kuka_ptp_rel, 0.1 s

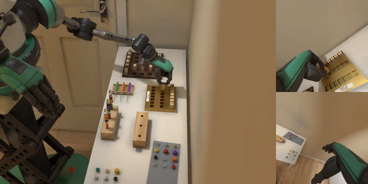R joints 99 79 -45 121 -88 104 -140, 367 -307 479, -1 0 -100, 100 0 -1, 96, tips 15 -12 123, 21 106 124, 4 106 125, -13 107 122, -28 104 102. L joints 24 44 -21 100 27 -71 37, 546 322 86, 1 0 -100, -97 -23 0, 3, tips 15 -35 125, 16 -61 126, 7 -45 63, -10 -43 56, -22 -42 51. Torso joints 304. Base. Camera 795 -789 1036, -24 71 -66, 95 31 0

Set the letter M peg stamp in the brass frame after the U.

R: PTP_REL {A1 0.03, A2 -0.04, A3 0.02, A4 0.04, A5 0.01, A6 0.05, A7 0.06}
L: PTP_REL {A1 -0.05, A2 0.03, A3 0.05, A4 0.03, A5 0.03, A6 0.02, A7 0.00}
L: GRIP(0.0)
